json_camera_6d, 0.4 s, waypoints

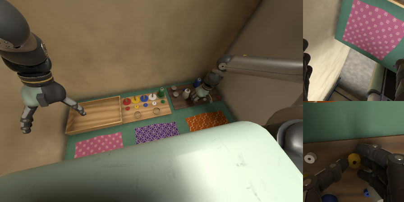R 326 -11 725, -1 49 87, -98 18 -11, 16, tips 0 -16 144, 23 12 145, 0 18 147, -23 12 145. L -336 60 363, -22 77 60, 82 -18 54, 126, tips 0 76 145, 23 -74 147, 0 -74 147, -23 -74 147. Base. Head -12 60. Camera 1492, 0 -50 -87
{"right": {"position": [0.326, -0.011, 0.725], "rotation": [0.206, 0.852, -0.481, -0.979, 0.177, -0.106], "gripper": 0.016, "thumb": [0.000, -0.016, 0.144], "index": [0.023, 0.012, 0.145], "middle": [0.000, 0.018, 0.147], "ring": [-0.023, 0.012, 0.145]}, "left": {"position": [-0.336, 0.060, 0.363], "rotation": [-0.523, -0.617, 0.588, 0.823, -0.184, 0.538], "gripper": 0.126, "thumb": [0.000, 0.076, 0.145], "index": [0.023, -0.074, 0.147], "middle": [0.000, -0.074, 0.147], "ring": [-0.023, -0.074, 0.147]}, "base": [0.000, 0.000, 0.000], "head": [-0.209, 1.046]}

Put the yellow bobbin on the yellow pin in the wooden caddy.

{"right": {"position": [0.179, 0.014, 0.705], "rotation": [0.207, 0.851, -0.483, -0.978, 0.178, -0.106], "gripper": 0.001, "thumb": [0.000, -0.010, 0.142], "index": [0.023, 0.012, 0.145], "middle": [0.000, 0.011, 0.144], "ring": [-0.023, 0.011, 0.145]}, "left": {"position": [-0.337, 0.059, 0.363], "rotation": [-0.523, -0.617, 0.589, 0.823, -0.184, 0.537], "gripper": 0.126, "thumb": [0.000, 0.076, 0.145], "index": [0.023, -0.074, 0.147], "middle": [0.000, -0.074, 0.147], "ring": [-0.023, -0.074, 0.147]}, "base": [0.000, 0.000, 0.000], "head": [-0.208, 1.045]}
